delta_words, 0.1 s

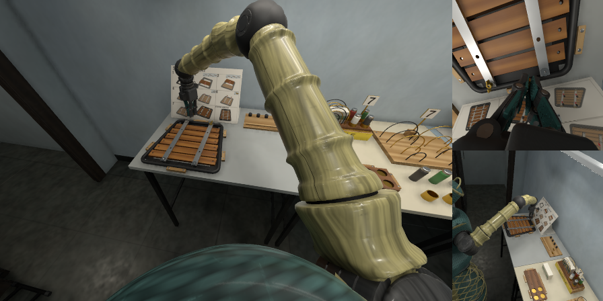R -191 502 804, 1 100 0, -74 1 67, 6. Base. Head -18 45. Camera 592, 0 71 71, 100 0 0

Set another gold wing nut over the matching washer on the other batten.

R left 34 down 12 away 4 ccw 7 tipleft 1 close 6 B500500500 E501500
